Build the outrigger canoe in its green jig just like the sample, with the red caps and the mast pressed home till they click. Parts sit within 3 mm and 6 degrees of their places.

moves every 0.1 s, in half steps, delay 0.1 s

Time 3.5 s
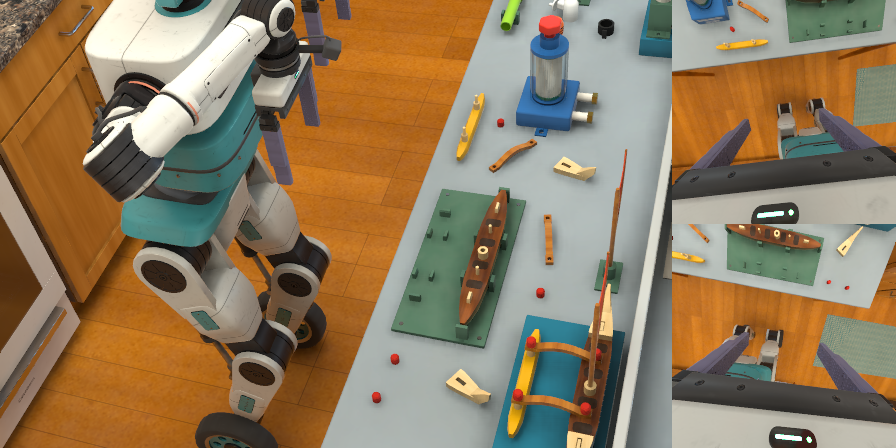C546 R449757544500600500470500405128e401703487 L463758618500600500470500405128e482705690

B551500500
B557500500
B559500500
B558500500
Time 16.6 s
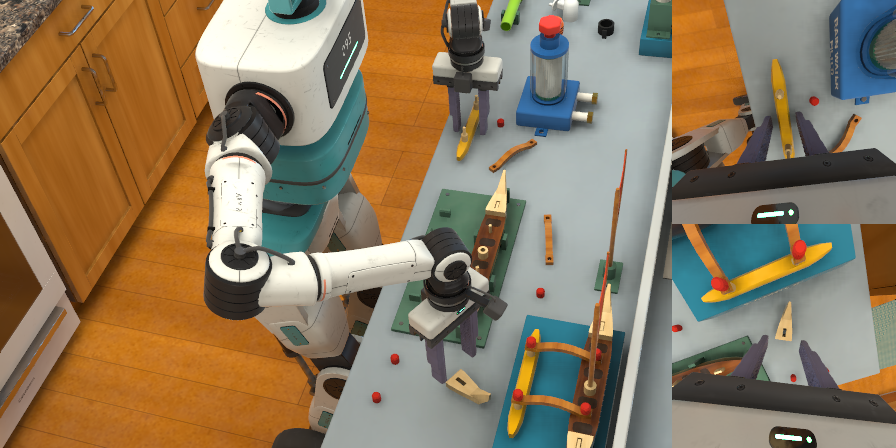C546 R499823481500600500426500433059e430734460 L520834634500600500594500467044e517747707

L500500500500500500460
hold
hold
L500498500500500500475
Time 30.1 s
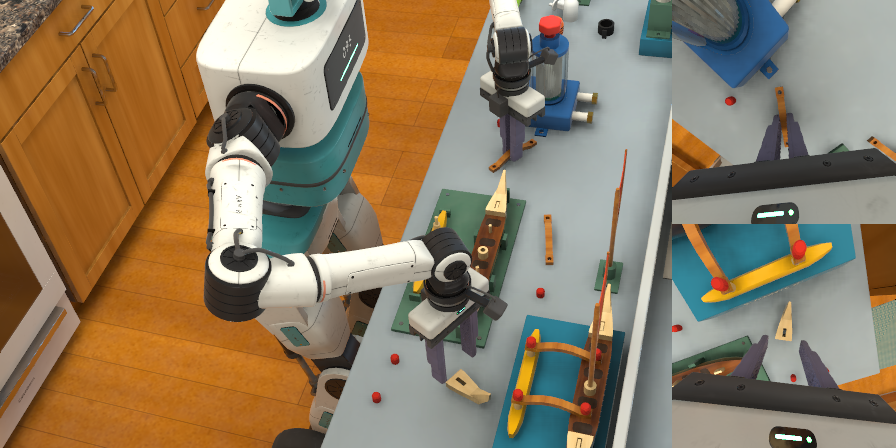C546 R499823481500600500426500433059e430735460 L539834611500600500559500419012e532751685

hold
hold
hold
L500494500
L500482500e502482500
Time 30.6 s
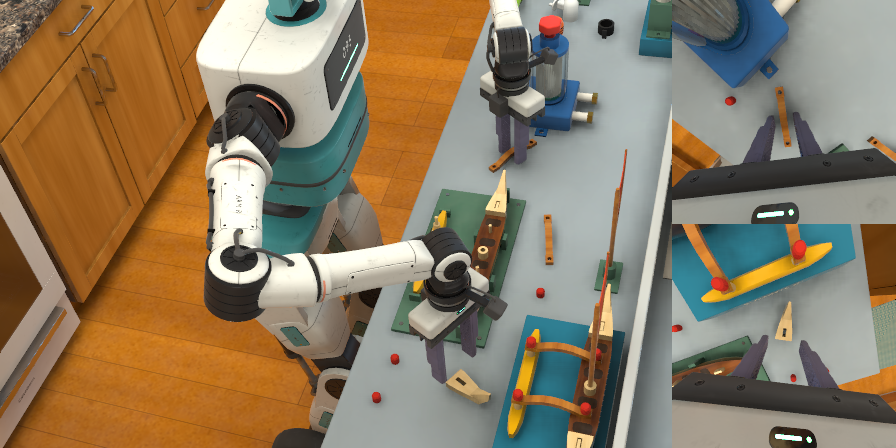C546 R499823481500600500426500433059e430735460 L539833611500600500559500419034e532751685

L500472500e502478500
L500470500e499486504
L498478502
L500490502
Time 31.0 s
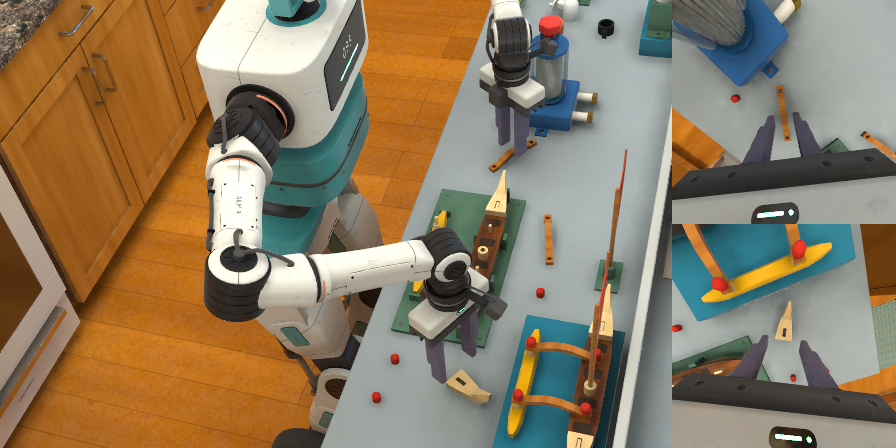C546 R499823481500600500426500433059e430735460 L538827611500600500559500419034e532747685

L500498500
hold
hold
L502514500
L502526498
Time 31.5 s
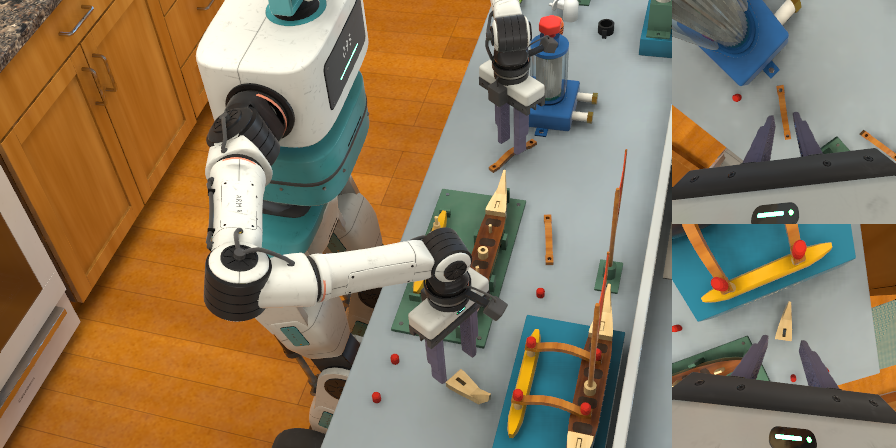C546 R499823481500600500426500433059e430735460 L538827611500600500559500419034e532748685

L500530500
L500528500
L500516500
hold
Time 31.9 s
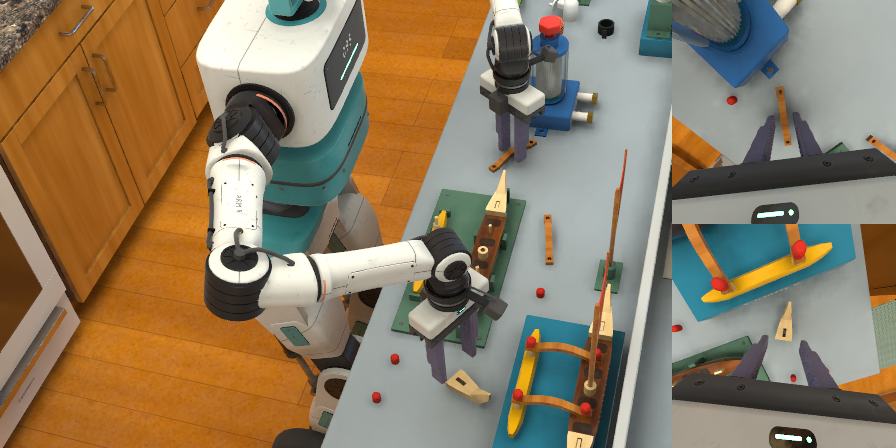C546 R499823481500600500426500433059e430735460 L539834611500600500559500419034e532750685

hold
L500500500500500500466
hold
hold
hold
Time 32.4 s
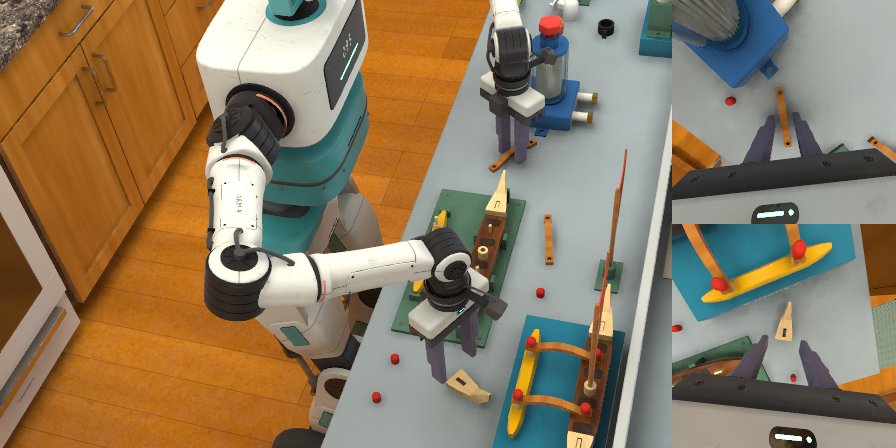C546 R499823481500600500426500433059e430735460 L539834611500600500559500419015e532750685

hold
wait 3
L500500500500500500523
hold
hold
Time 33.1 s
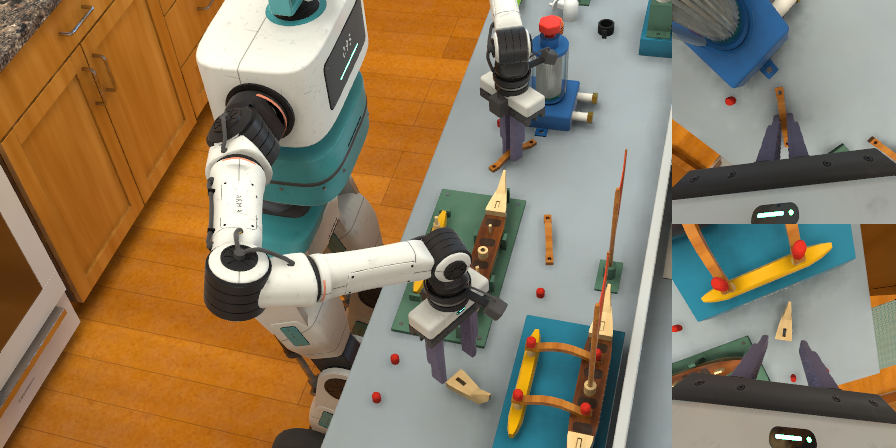C546 R499823481500600500426500433059e430735460 L539834611500600500559500419023e532750685

hold
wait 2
L500494500
L500482500
L500472500
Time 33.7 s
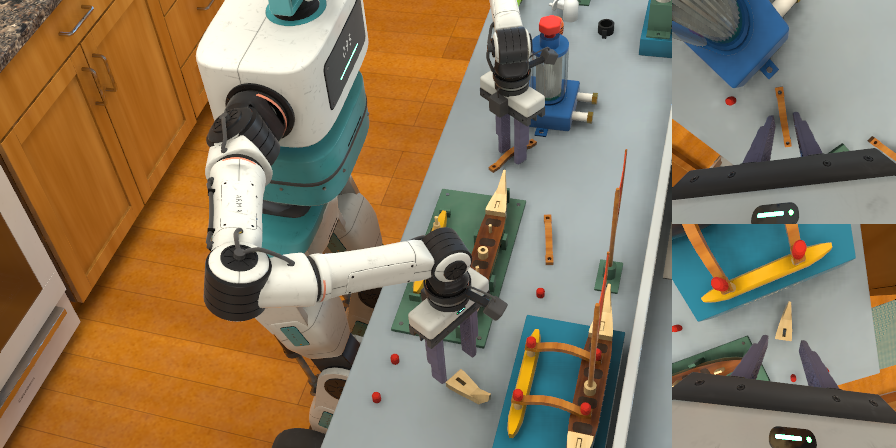C546 R499823481500600500426500433059e430735460 L539833611500600500559500419034e532750685

L498470500
L500478500
L500490502
hold
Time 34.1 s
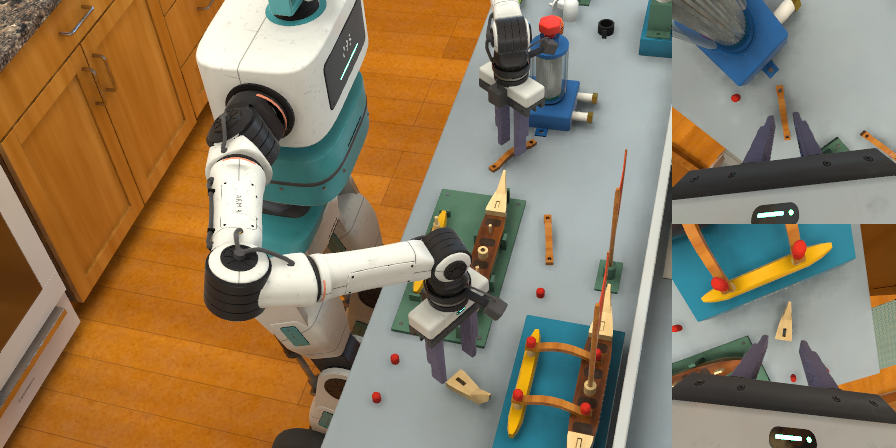C546 R499823481500600500426500433059e430735460 L538827611500600500559500419034e532748685

hold
hold
L502512498
L502526498
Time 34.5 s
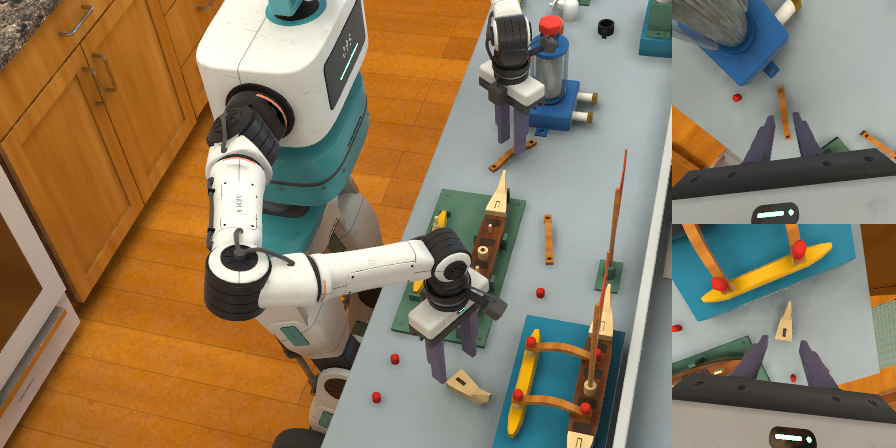C546 R499823481500600500426500433059e430735460 L539828611500600500559500419034e532748685

L500530500
L500528500
L500516500
hold
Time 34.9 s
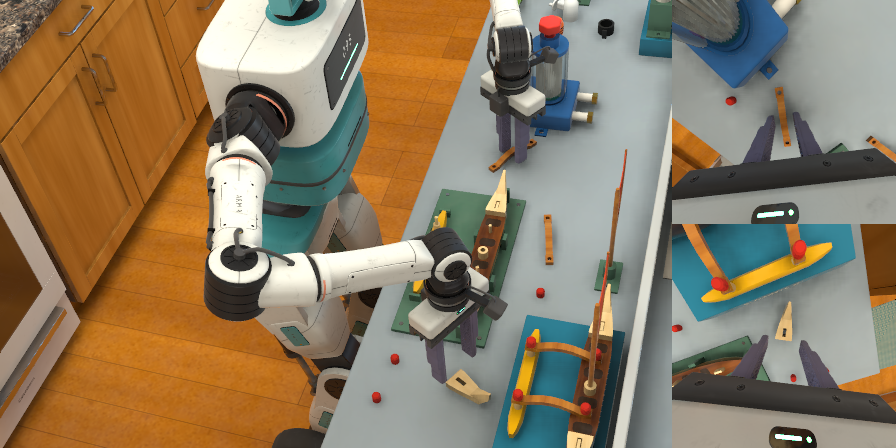C546 R499823481500600500426500433059e430735460 L539834611500600500559500419034e532751684

L500500500
L500500500500500500466
hold
hold
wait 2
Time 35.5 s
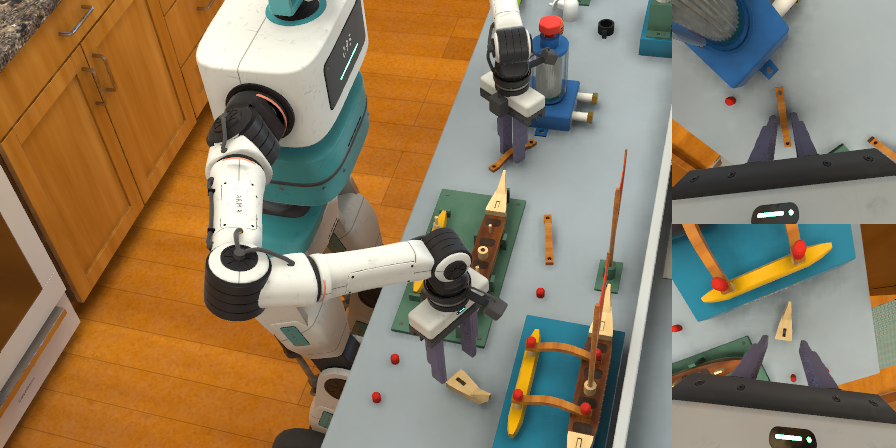C546 R499823481500600500426500433059e430735460 L539834611500600500559500419011e532751685

hold
hold
hold
L500500500500500500523
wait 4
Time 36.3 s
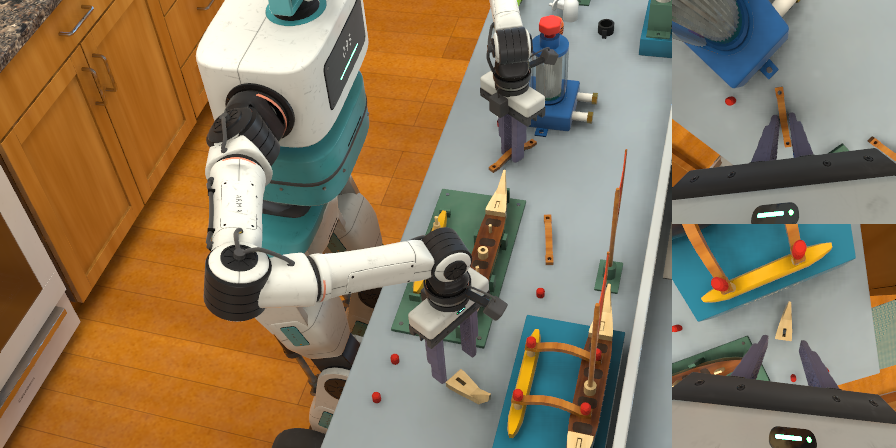C546 R499823481500600500426500433059e430735460 L539834611500600500559500419034e532751685

hold
L500494500
L500482500
L500472500
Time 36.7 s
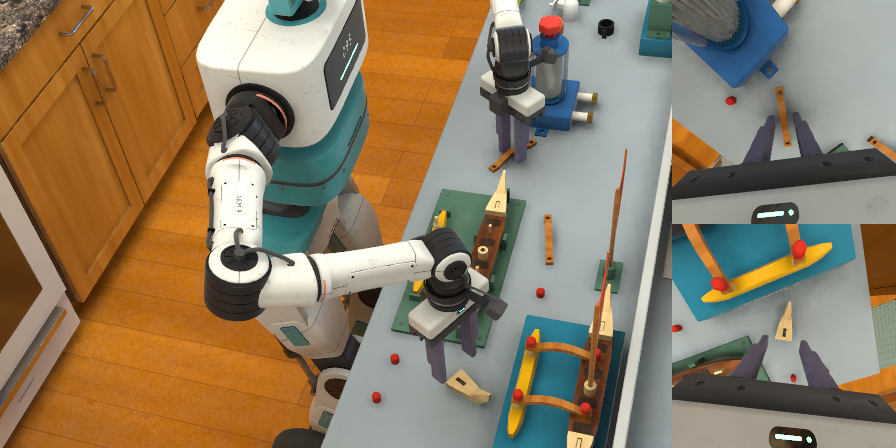C546 R499823481500600500426500433059e430735460 L539832611500600500559500419034e532750685

L498470500
L500478500
L500490502
hold
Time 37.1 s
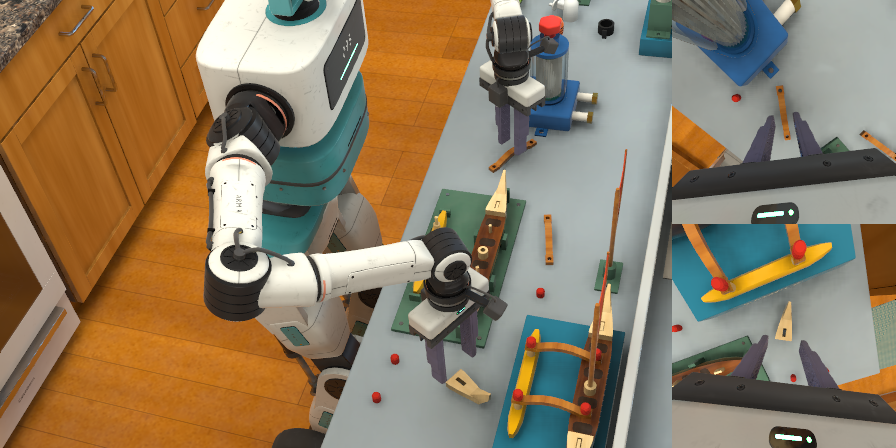C546 R499823481500600500426500433059e430735460 L538827611500600500559500419034e532748685

hold
hold
L500512498
L502526498
L502530500
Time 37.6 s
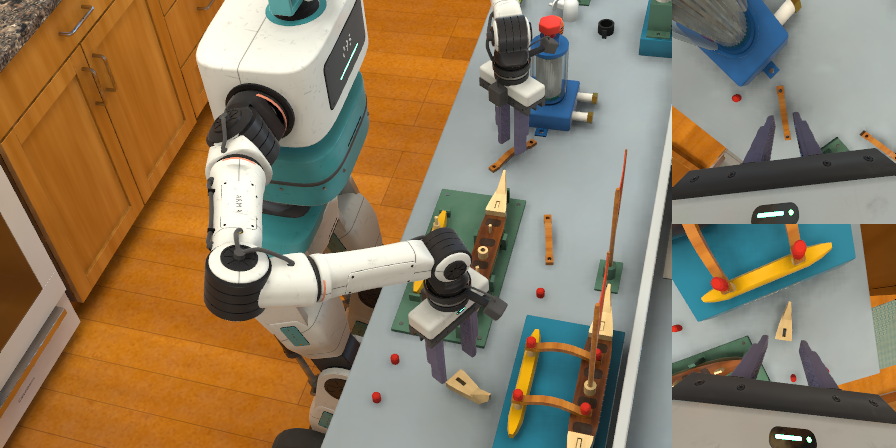C546 R499823481500600500426500433059e430735460 L538829611500600500559500419034e532749685

L500526500
L498516498
L500506500
hold
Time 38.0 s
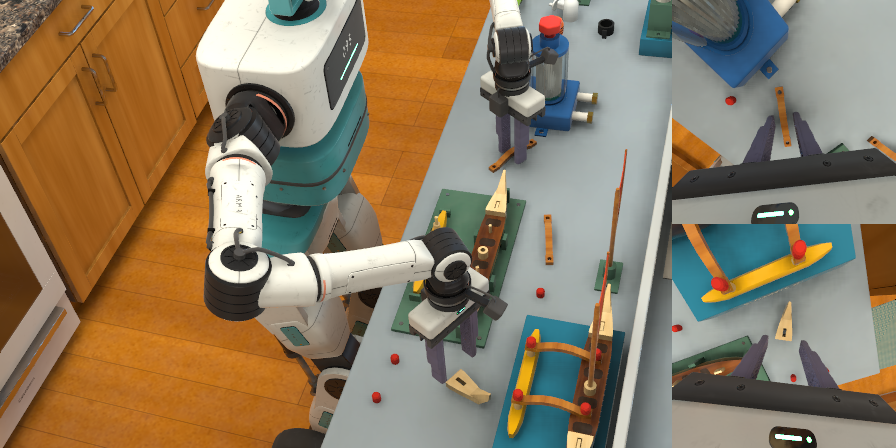C546 R499823481500600500426500433059e430735460 L539834611500600500559500419034e532751684

L500500500500500500466
hold
hold
hold
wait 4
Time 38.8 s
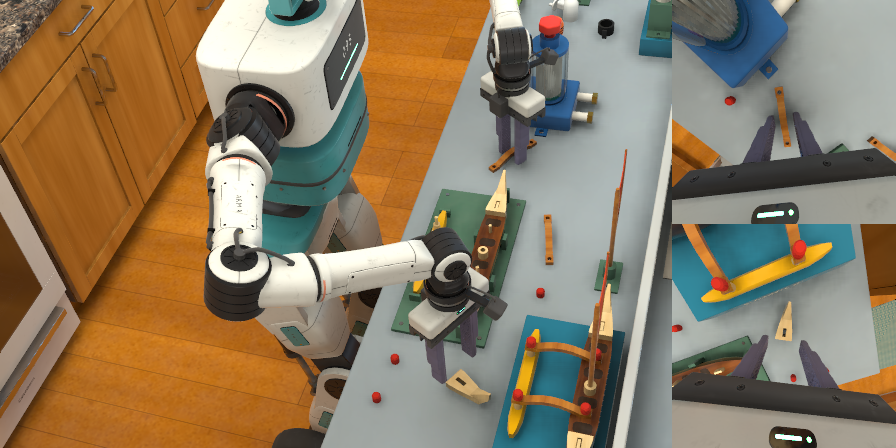C546 R499823481500600500426500433059e430735460 L539834611500600500559500419024e532751684

hold
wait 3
L500500500500500500523
hold
hold
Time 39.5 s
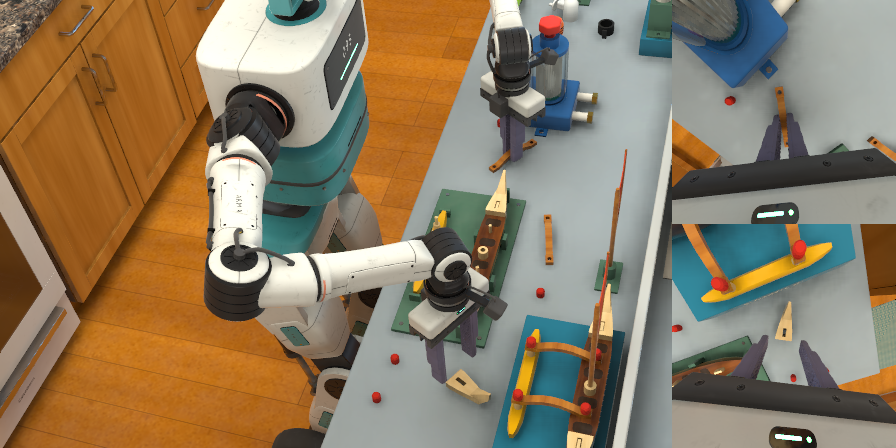C546 R499823481500600500426500433059e430735460 L539834611500600500559500419015e532751684

hold
hold
hold
L500494500
L500482502
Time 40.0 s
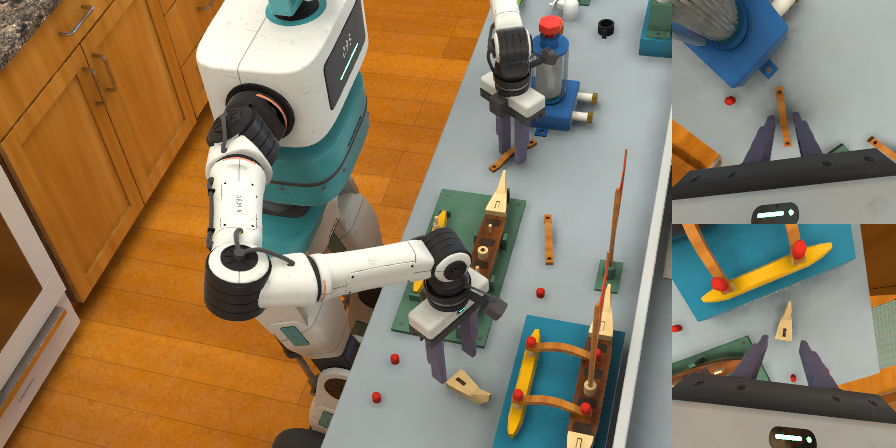C546 R499823481500600500426500433059e430735460 L539833611500600500559500419034e532751684

L500472502e499482506
L498470500e502478500
L498478500
hold
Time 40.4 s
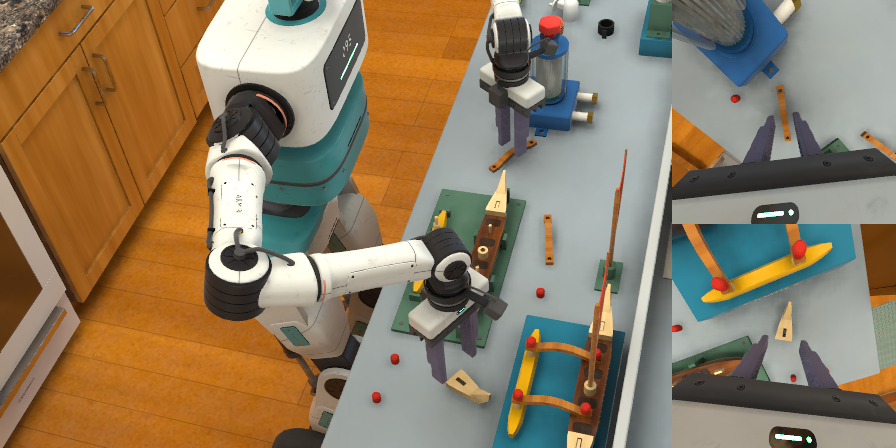C546 R499823481500600500426500433059e430736460 L538828611500600500559500419034e532747685

hold
hold
L500500500
L502506500
L502518498
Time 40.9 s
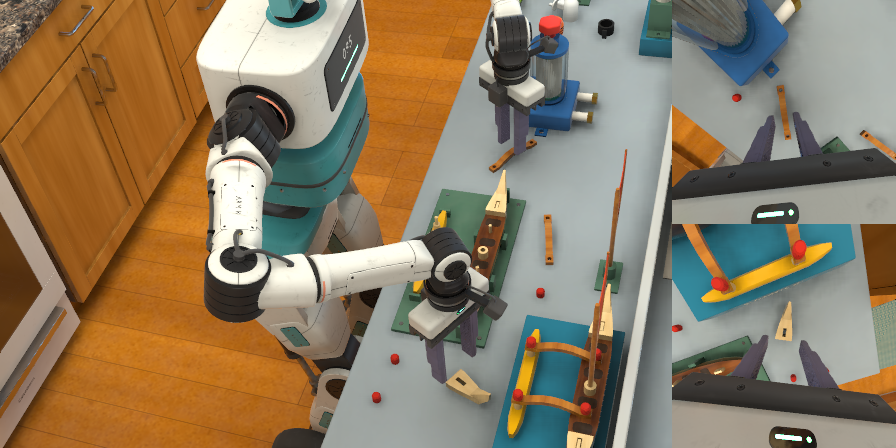C546 R499823481500600500426500433059e430736460 L538827611500600500559500419034e532747685

L502528498
L502530498
L500522498
L498510500
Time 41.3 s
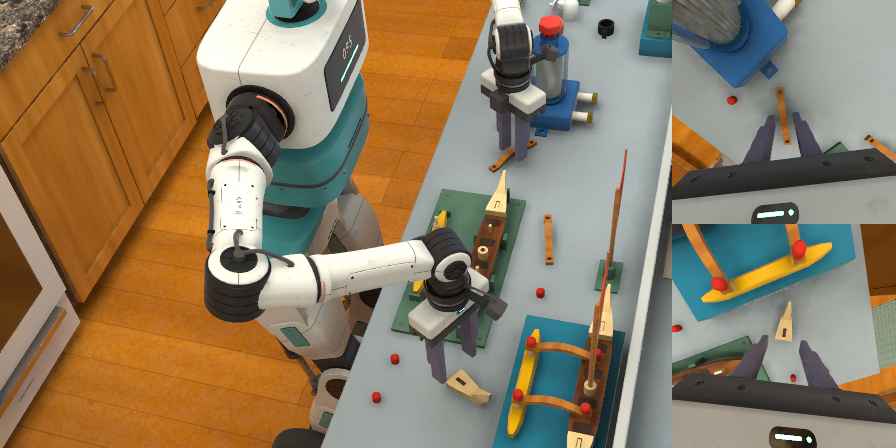C546 R499823481500600500426500433059e430736460 L539833611500600500559500419034e533750684

L500502500
hold
L500500500500500500466
hold
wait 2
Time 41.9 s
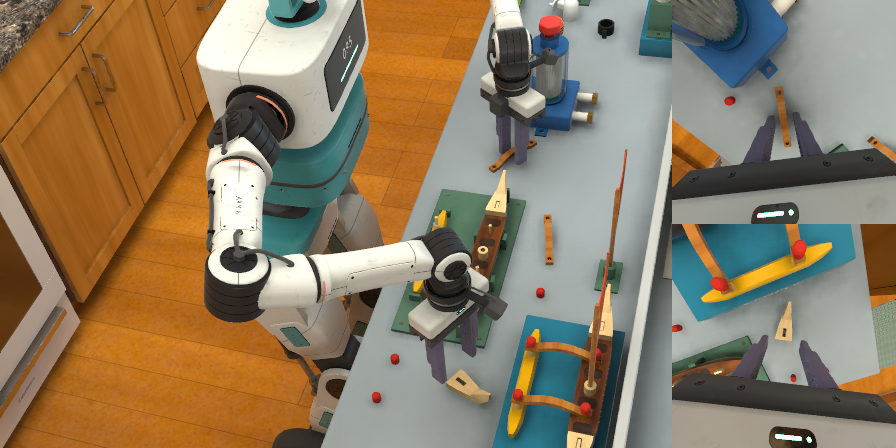C546 R499823481500600500426500433059e430736460 L539834611500600500559500419030e533750684

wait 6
L500500500500500500523
hold
hold
hold
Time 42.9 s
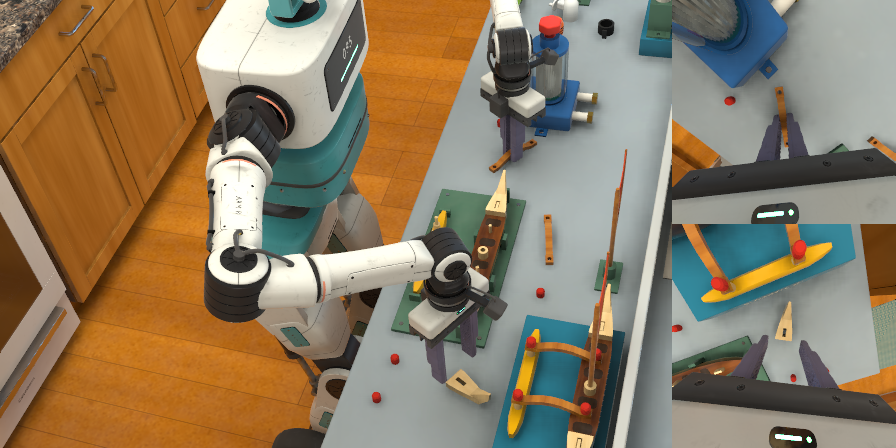C546 R499823481500600500426500433059e430736460 L539834611500600500559500419011e533750684

hold
hold
L500494500
L500480502
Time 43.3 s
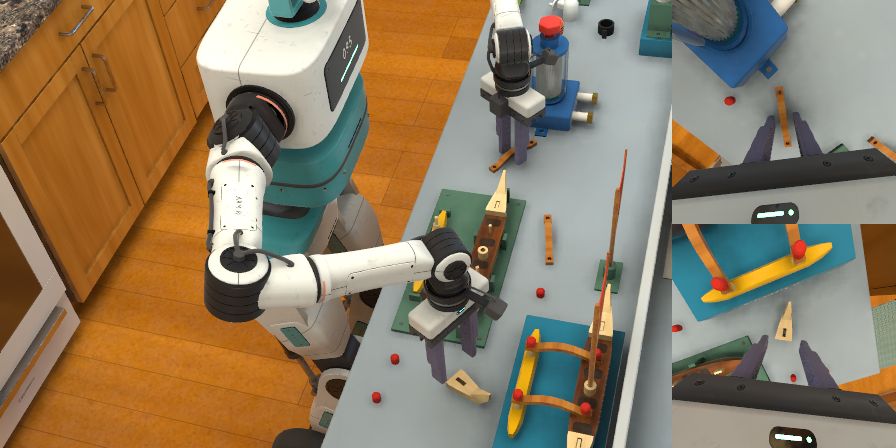C546 R499823481500600500426500433059e430736460 L539834611500600500559500419034e533750684

L500472502
L498470502
L498478500
L500490500
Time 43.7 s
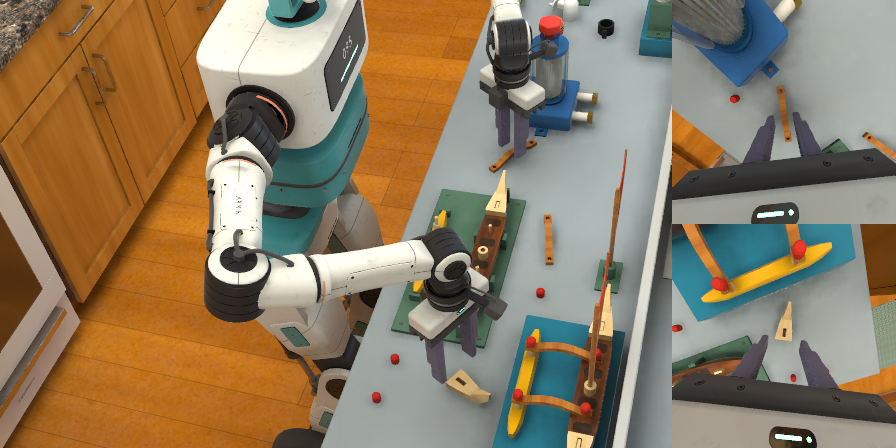C546 R499823481500600500426500433059e430736460 L538828611500600500559500419034e532748685

hold
hold
L502514500
L502526498
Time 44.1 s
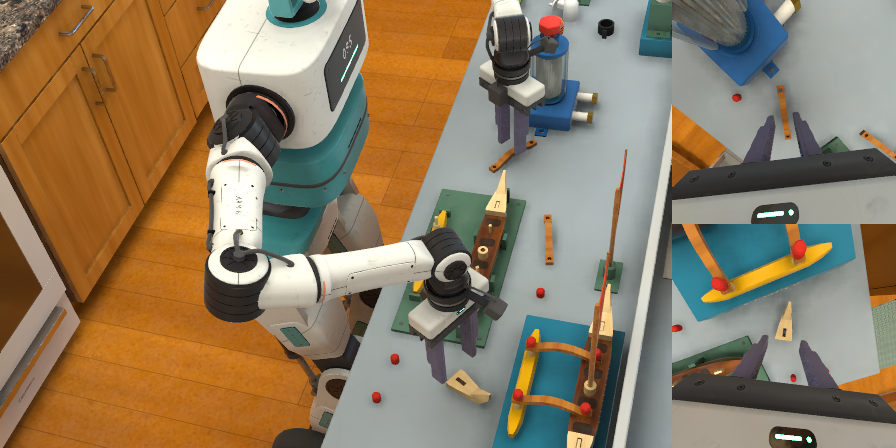C546 R499823481500600500426500433059e430736460 L538827611500600500559500419034e532748685

L502530498
L502528498
L500516500
L500504500
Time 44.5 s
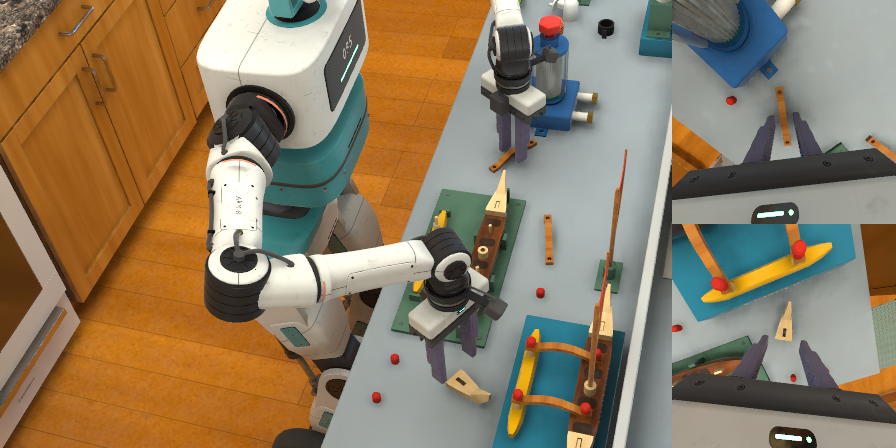C546 R499823481500600500426500433059e430736460 L539834611500600500559500419034e532751684

hold
L500500500500500500466
hold
hold
hold
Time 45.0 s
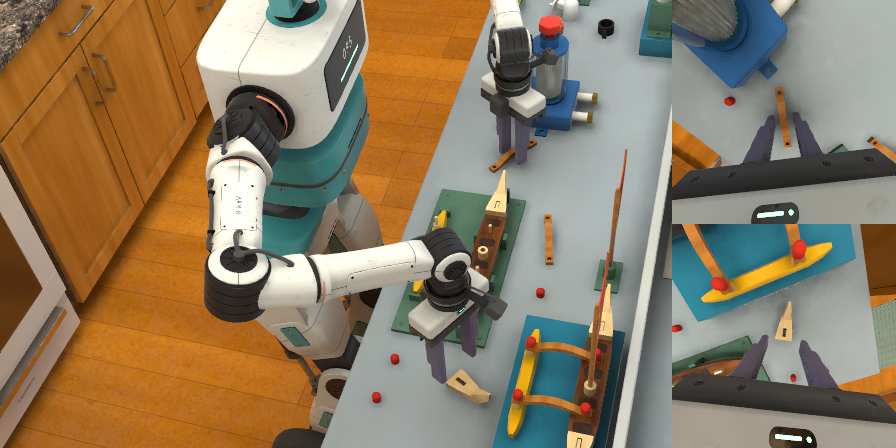C546 R499823481500600500426500433059e430736460 L539834611500600500559500419015e532751684

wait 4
L500500500500500500523
hold
hold
hold
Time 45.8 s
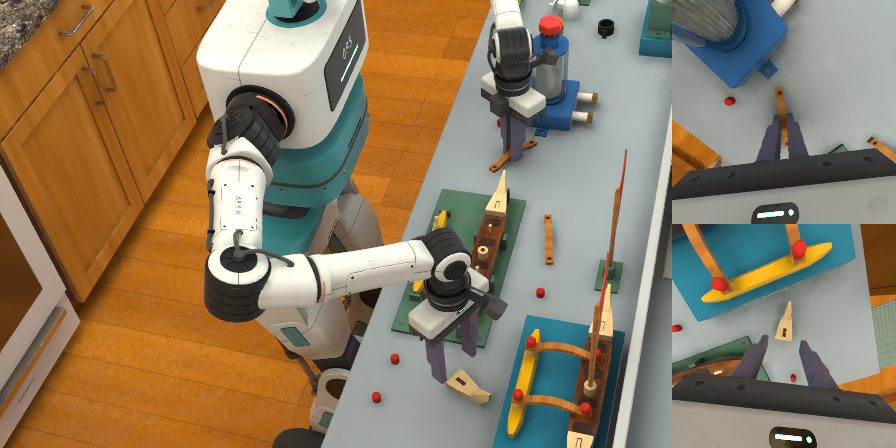C546 R499823481500600500426500433059e430736460 L539834611500600500559500419021e532751684

hold
hold
L498494500
L498480500
L500472502
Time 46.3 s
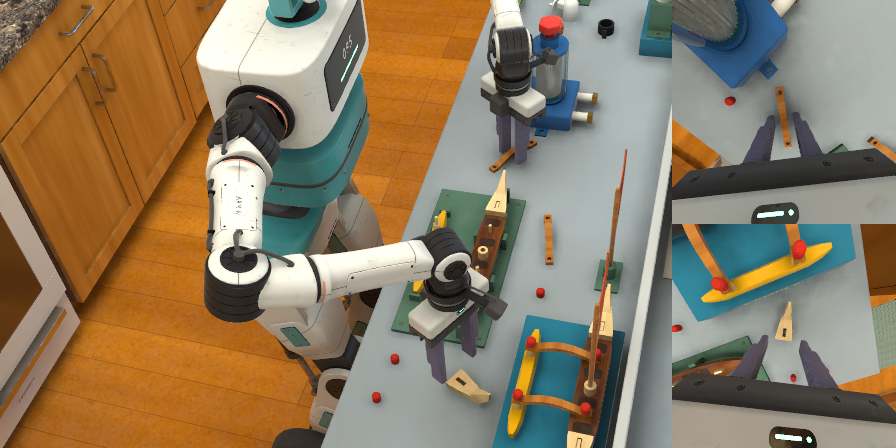C546 R499823481500600500426500433059e430736460 L538833611500600500559500419034e532750684

L500470502
L498478502
hold
L500498500
